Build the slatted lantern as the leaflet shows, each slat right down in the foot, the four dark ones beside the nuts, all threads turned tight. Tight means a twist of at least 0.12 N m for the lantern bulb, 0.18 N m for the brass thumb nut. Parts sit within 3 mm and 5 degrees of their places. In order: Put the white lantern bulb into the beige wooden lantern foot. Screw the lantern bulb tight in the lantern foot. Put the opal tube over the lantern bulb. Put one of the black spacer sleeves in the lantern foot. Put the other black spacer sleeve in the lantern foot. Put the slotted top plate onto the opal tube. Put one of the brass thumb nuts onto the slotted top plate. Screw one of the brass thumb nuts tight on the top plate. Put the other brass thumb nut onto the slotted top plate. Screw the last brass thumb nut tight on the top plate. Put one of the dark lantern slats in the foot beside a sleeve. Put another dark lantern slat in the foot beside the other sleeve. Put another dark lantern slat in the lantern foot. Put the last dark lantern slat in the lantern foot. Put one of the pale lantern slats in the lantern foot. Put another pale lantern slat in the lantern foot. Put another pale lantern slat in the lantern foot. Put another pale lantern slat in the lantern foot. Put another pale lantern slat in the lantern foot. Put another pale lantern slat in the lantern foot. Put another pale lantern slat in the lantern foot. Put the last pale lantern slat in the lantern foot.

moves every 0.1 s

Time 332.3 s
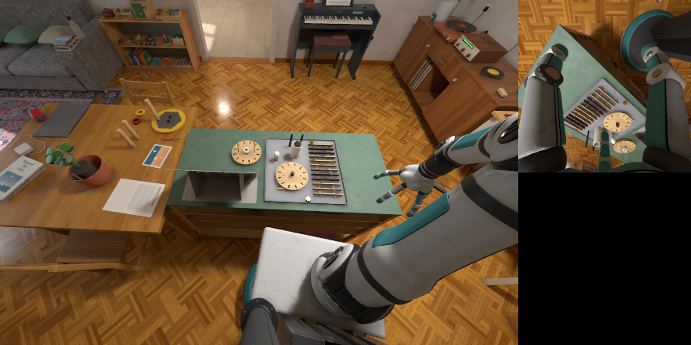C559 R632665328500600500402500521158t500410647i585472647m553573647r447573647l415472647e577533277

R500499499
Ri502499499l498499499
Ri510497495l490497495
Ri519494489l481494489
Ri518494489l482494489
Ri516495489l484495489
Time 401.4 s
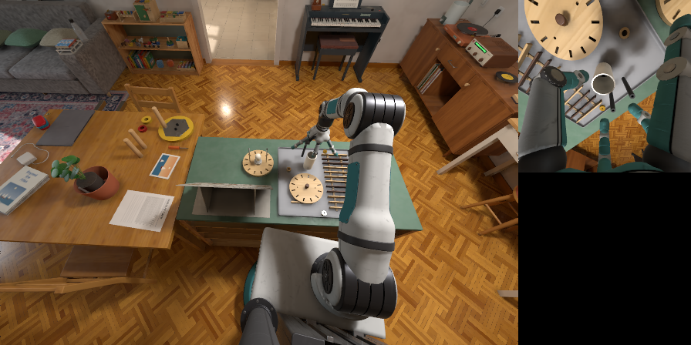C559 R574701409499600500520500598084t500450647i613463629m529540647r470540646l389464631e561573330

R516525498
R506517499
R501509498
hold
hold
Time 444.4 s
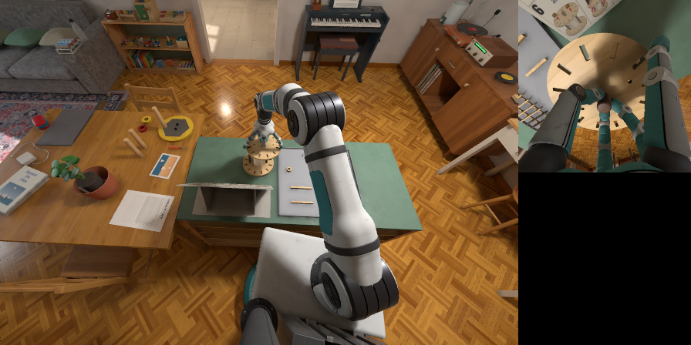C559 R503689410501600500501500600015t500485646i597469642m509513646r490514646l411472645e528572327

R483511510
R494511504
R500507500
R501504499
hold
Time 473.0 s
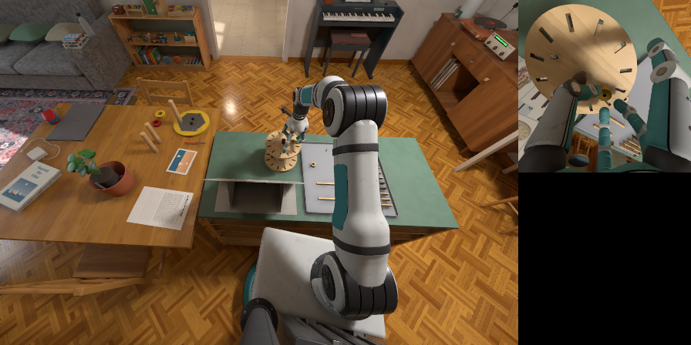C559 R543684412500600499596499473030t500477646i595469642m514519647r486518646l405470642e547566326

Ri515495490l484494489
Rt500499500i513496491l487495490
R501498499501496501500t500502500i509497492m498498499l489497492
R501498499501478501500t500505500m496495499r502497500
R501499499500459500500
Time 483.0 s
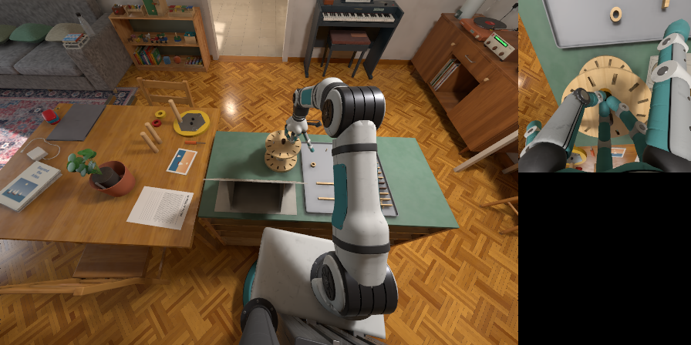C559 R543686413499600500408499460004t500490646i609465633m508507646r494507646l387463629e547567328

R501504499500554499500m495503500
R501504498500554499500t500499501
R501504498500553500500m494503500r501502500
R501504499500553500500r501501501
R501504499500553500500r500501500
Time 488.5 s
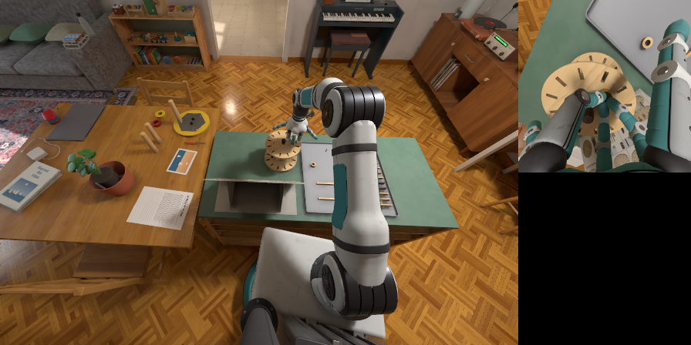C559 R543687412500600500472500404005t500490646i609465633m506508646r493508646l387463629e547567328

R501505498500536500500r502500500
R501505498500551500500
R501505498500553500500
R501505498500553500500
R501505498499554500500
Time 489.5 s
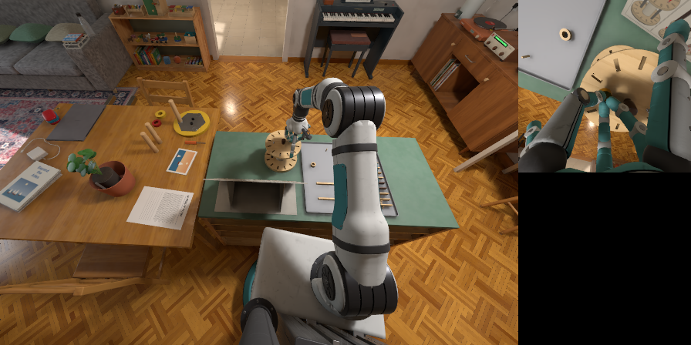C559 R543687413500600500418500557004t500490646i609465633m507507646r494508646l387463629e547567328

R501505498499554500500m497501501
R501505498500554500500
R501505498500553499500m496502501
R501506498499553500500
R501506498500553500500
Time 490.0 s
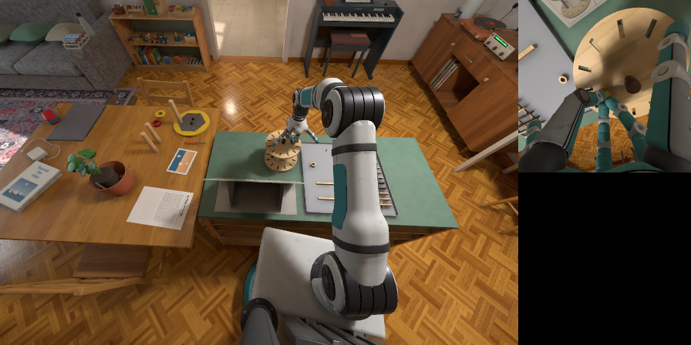C559 R543687413500600500502500600004t500490647i609465633m506506647r493508647l387463629e547568328

R501506497500553500500m497503500
R501506497500553500500m497504500
R501506498499554500500
R500506498499554500500
R500506498500553500500m499501500
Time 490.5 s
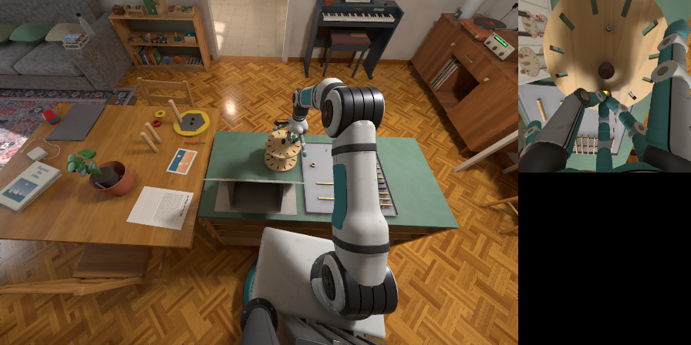C559 R543687413500600499584500554004t500490647i609465633m506507646r493508646l387463629e547568328

R500505498500553500500m500501500r502500500
R500505498500553500500t500500501r503500500
R500506499500553500500
R500506499500553500500
R501506499500554500500
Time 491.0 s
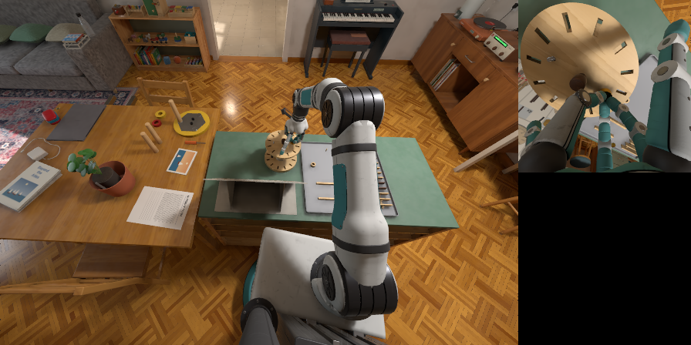C559 R543687413500600499592500461005t500491647i609465633m507508647r493509647l387463629e547568328

R501506499500554500500t500498501m499500500
R501506499500553500500t500498500r503499500
R501506499500553500500
R501506499500545500500
R501506499500525500500
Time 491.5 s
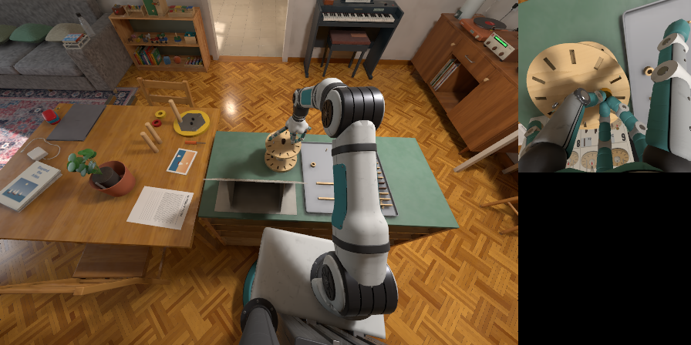C559 R543687413499600499529499404005t500490646i609465633m508507647r495508647l387463629e547568328

R501506499501509499500
Rr502499499
hold
R502504500500492500500
R502499500500473501500
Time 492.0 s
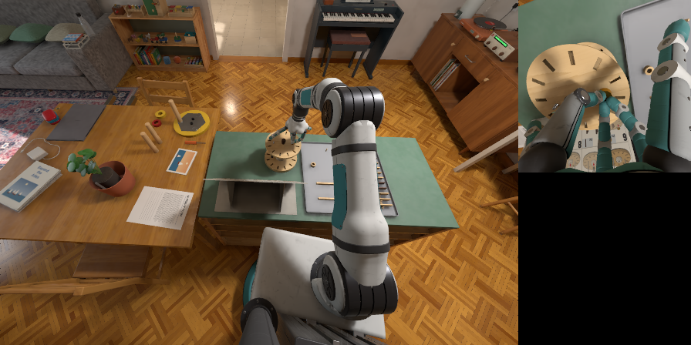C559 R543687412500600499536499407004t500490646i609465633m507508647r494508647l387463629e547568328

R501494500500456501500m498501500
R501493499501449500500r501500500
R501495498501448500500m498500500
R501498498500448500500t500501500
R501499499500448500500
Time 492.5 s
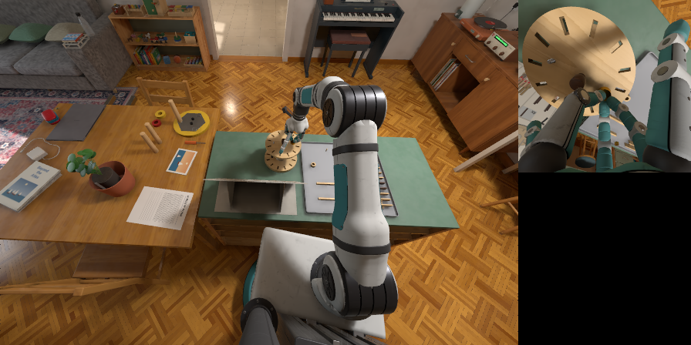C559 R543685412500600500597500475005t500490647i609465633m507508647r493508647l387463629e547567327

R500499499500448501500r501500499
R500499499500448501500m499500499
R501500499500448500500
R501500498500448500500
R501499498500448500500
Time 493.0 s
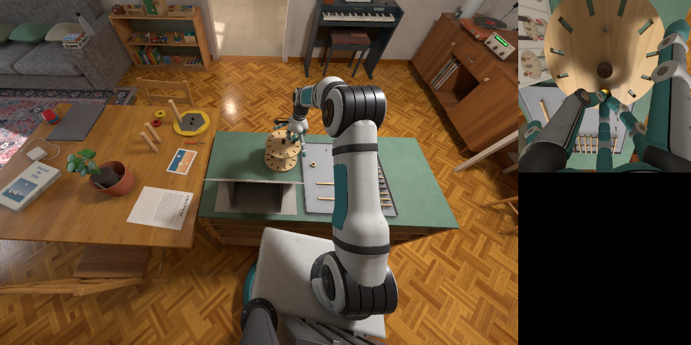C559 R543685412500600499575500567005t500490647i609465633m507508647r493508647l387463629e547567327

R501499499500449500500
R501499499500449501500
R501499499500448501500
R501499499500448500500
R500500499500448500500
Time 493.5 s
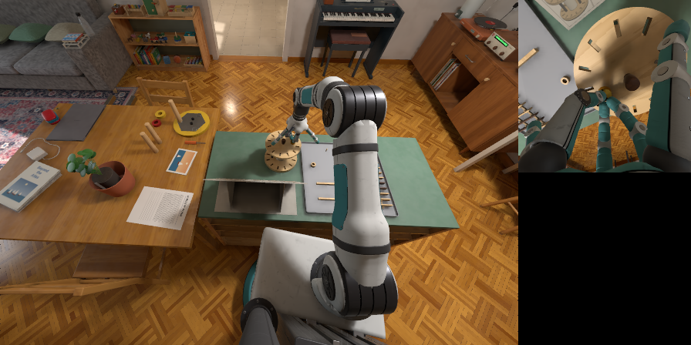C559 R543685412500600499487501599005t500490647i609465633m507508647r493508647l387463629e547567327

R500500499500448500500
R501499498500448500500
R501498498500448500500
R501499499500448501500
R501499499500448501500
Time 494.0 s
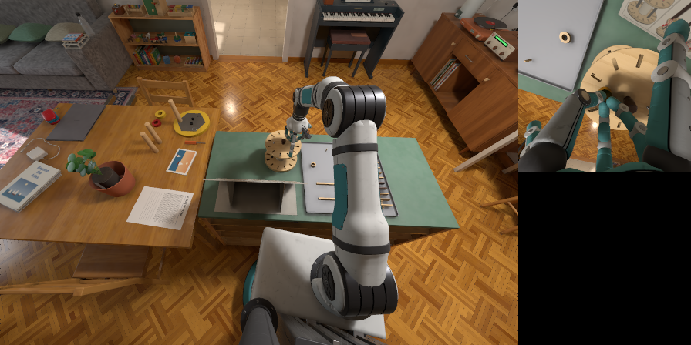C559 R543686412500600499410500544005t500490647i609465633m507508647r493508647l387463629e547567327

R501499499500448500500
R500499499501448500500
R500500498501448500500
R501499498500449500500
R501499499500449500500
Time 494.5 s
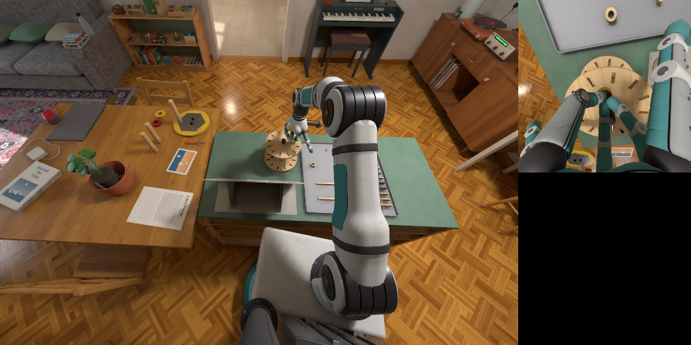C559 R543686412500600500413500451005t500490647i609465633m507508647r493508647l387463629e547567327

R501500499500448501500
R501503498500448501500
R501506498500448500500
R501507498500468500500
R501506498500508500500t500499500r501500500
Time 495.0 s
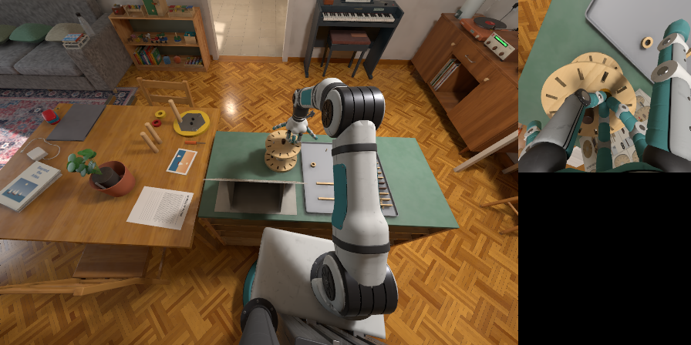C559 R543687413500600500469500405004t500491646i609465633m507508646r493508646l387463629e547568328

R501506499500540500500
R501506499500552500500
R501506499500553500500t500499501m498501501r501500501
R501506498500553500500
R501506498500554500500m497501501
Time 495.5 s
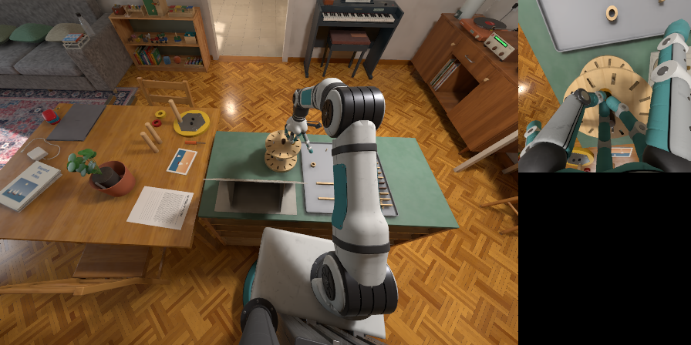C559 R543687413500600500405500468004t500490646i609465633m507507647r494507647l387463629e547568328

R501506498500554500500t500499501
R501506498499553499500m497502500r501501500
R501506498499553499500
R501506498500553500500t500498500m496503500r500501500
R501506498500553500500
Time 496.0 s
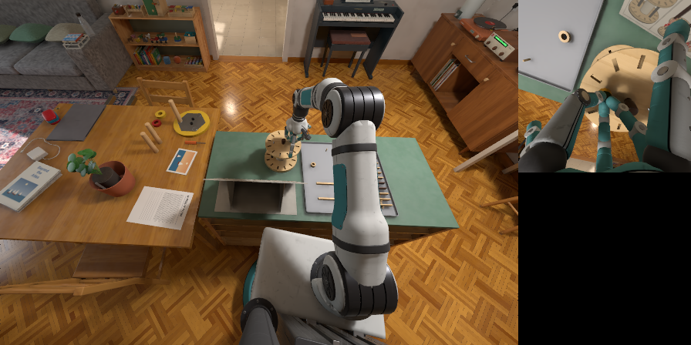C559 R543687413500600500420500560004t500490646i609465633m507507646r494507646l387463629e547568328

R501506498500554500500
R501506498500554500500t500499501m496504500
R501506498500553500500m496504501
R501506498499553500500m495505501r501502501
R501506498499553500500m498502500
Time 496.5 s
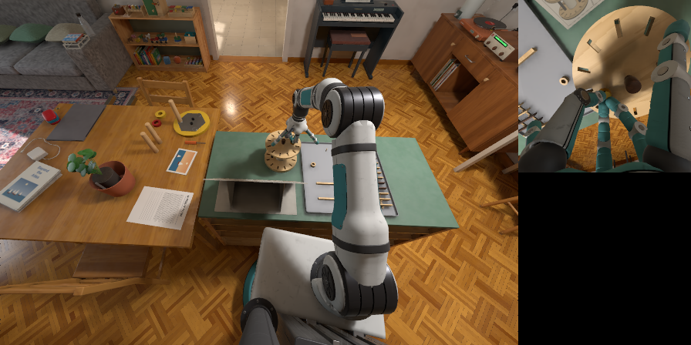C559 R543687413500600500506500600003t500490646i609465633m506507646r493507646l387463629e547568328

R501506498500553500500m499501500r501501500
R501506498500553500500
R501506498500554500500m499501500
R500506498500554500500
R500506498500553500500
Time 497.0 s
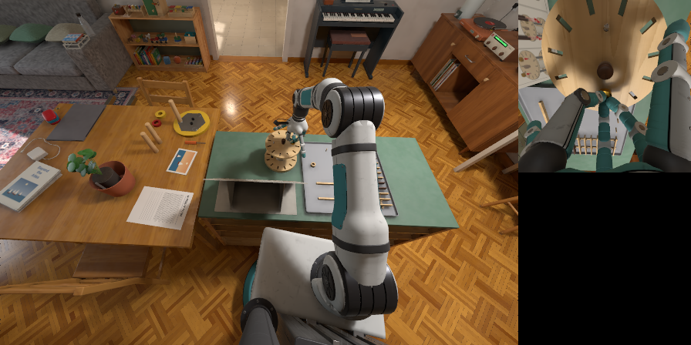C559 R543687413500600500586500551004t500491646i609465633m506507646r493508646l387463629e547568328

R500506499500553500500t500498502
R501506499500553500500
R501506499500553500500r501501501
R501506499500554500500
R501506499500554500500
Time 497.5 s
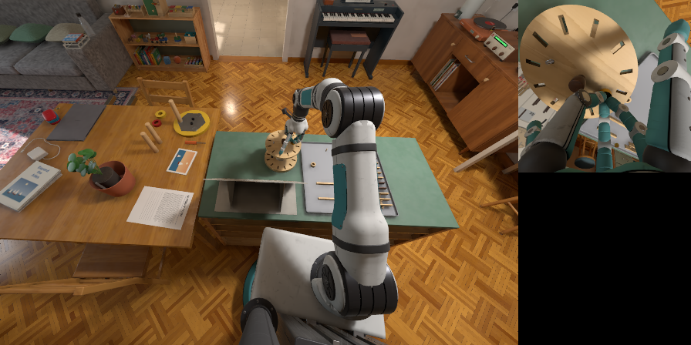C559 R543687413500600500590500457004t500491647i609465633m507508646r494508647l387463629e547568328

R501506499500553499500t500496501m499500500r501500500
R501506499500553499500
R501506499500553500500
R501503499t500496502
R501498499500489500500
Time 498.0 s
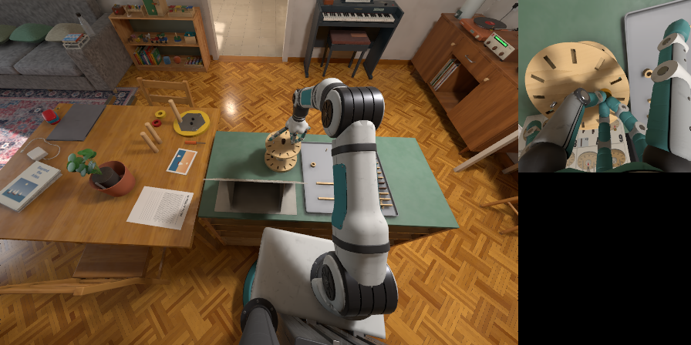C559 R543687412500600499540499408004t500490646i609465633m507507646r493508646l387463629e547568328

R501494499501459500500
R500494499501449500500
R501496499500448500500t500501500
R501499498500448500500t500502499
R501499499500448501500t500503499
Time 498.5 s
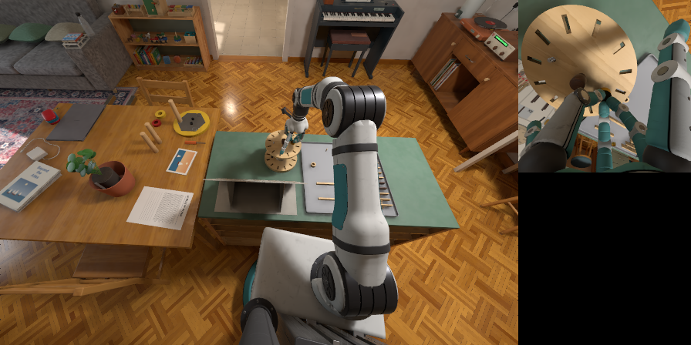C559 R543686412500600500598500479006t500489647i609465632m507508647r493508647l387463629e547567327

R501499499500448501500t500502499
R501499499500448500500
R501499498500448500500
R500499498500448500500
R501500499500448500500
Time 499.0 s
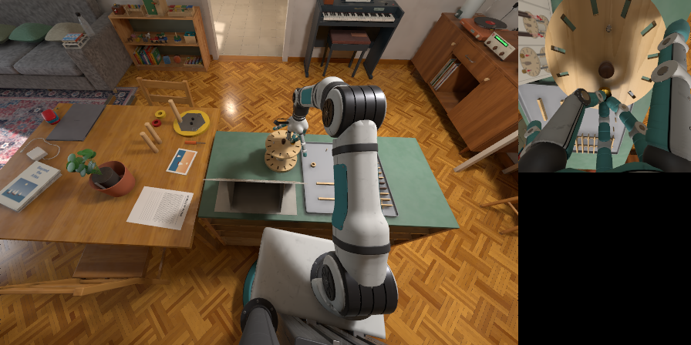C559 R543686412500600500572500569005t500490647i609465632m507508647r493508647l387463629e547567327

R501499499500448501500
R501499499500449501500
R501499499500449500500
R500500499500448500500
R500499499500448500500
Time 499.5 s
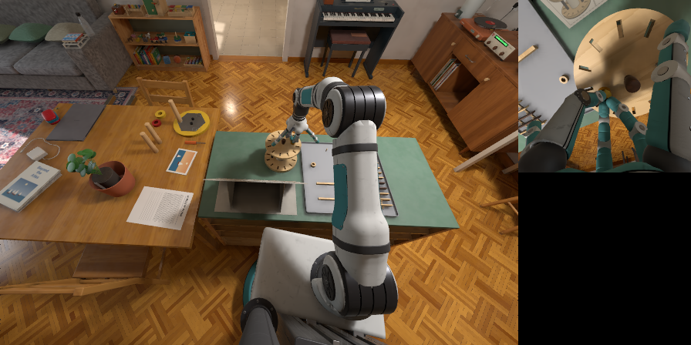C559 R543686412500600499483501599005t500490647i609465632m507508647r493508647l387463629e547567327

R501499498500448500500
R501499498500448500500
R501499499500448500500
R501499499500448501500
R501499499500448501500
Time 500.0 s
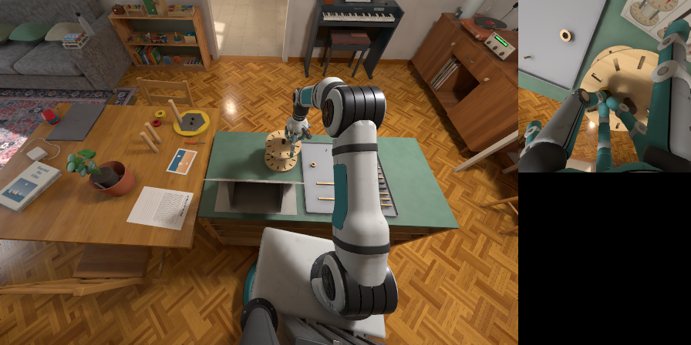C559 R543686412500600499409500541005t500490647i609465632m507508647r493508647l387463629e547567327

R501499499500448500500
R500499499501448500500
R500499498501448500500
R501499498500449500500
R501499499500449500500
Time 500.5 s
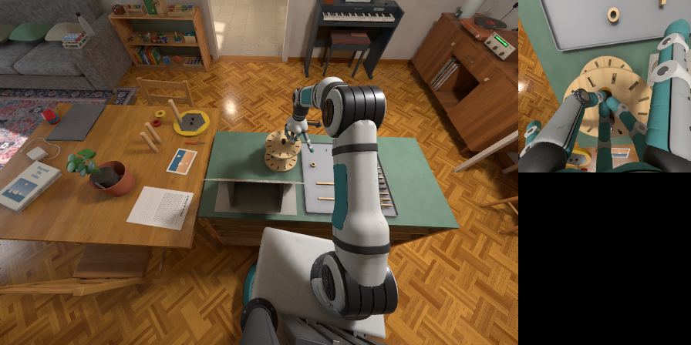C559 R543686412500600500415500448005t500490647i609465632m507508647r493508647l387463629e547567327

R501500499500448500500
R501503498500448501500
R501508498500448501500
R501507499500475500500
R501507498500517500500
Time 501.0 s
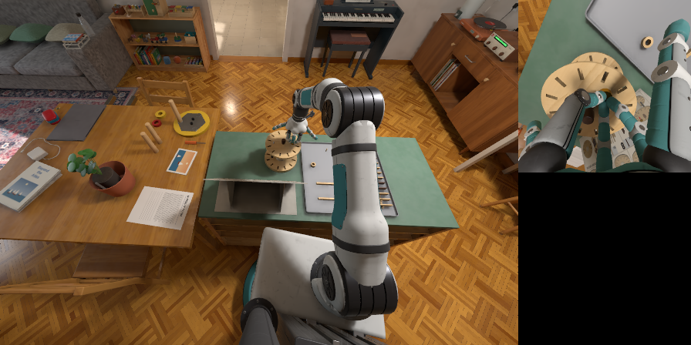C559 R543687413500600500467500406004t500491646i609465632m507508646r493508646l387463629e547568328

R501507498500536500500
R501507498500524500500
Rt500499500m498501500
R501506498500502500500
Rr502501500
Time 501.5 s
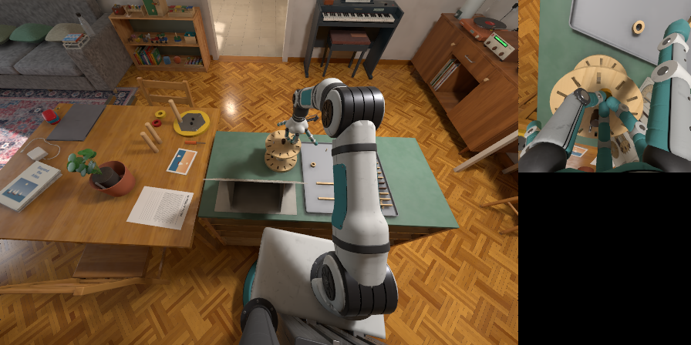C559 R543687413500600500442500419004t500490646i609465632m507507646r494508646l387463629e547568328

R501506498500509500500t500499501m497501501
R501506498500529500500
R501506498500546500500r502501501
R501507499499552499500r501501501
R501507499499553500500m497502500r501501500
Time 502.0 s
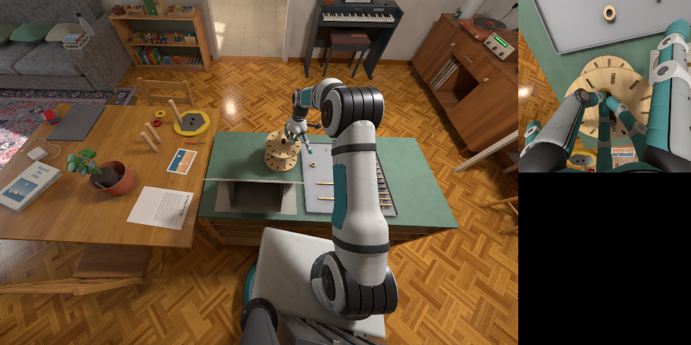C559 R543687413500600499404500471004t500490647i609465632m507507647r494507647l387463629e547568328

R501507498500554500500
R502507498500554500500m496503500r500501500
R501507498500553499500
R501507498500553500500m496503500
R501507498500553500500
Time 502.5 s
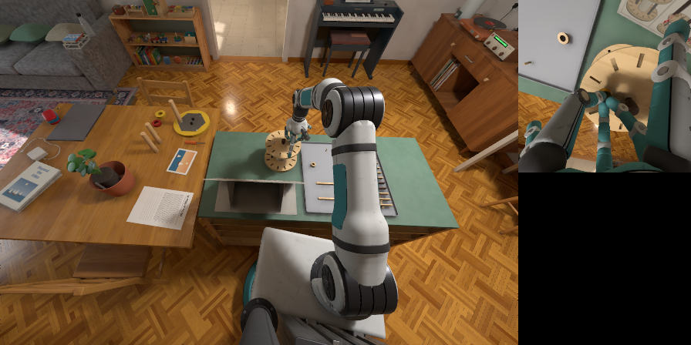C559 R543687413500600500423500564004t500490646i609465632m507507646r493508646l387463629e547568328

R501507498499553500500
R501507498499553500500t500498501m495504501
R501507498500554500500
R501507498500554500500
R501507498500553500500
